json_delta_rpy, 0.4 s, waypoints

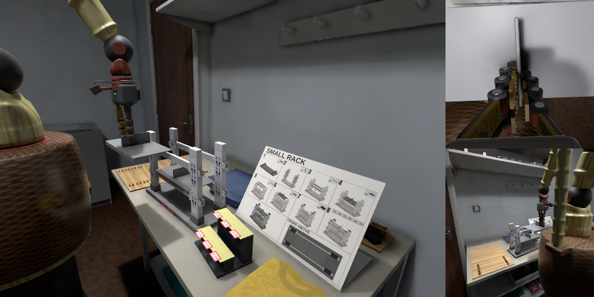R 331 -51 322, 0 1 -100, 14 -99 -1, 3. Base. Camera 161 -830 514, 56 78 -29, 81 -58 1

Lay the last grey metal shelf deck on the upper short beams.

{"arm": {"position": {"x": 139.0, "y": 6.9, "z": -17.7}, "rotation": {"roll": -0.6, "pitch": 0.2, "yaw": -1.0}, "grip": 0.00}, "base": {"forward": -0.1, "left": 0.0, "turn_left": 0.0}}
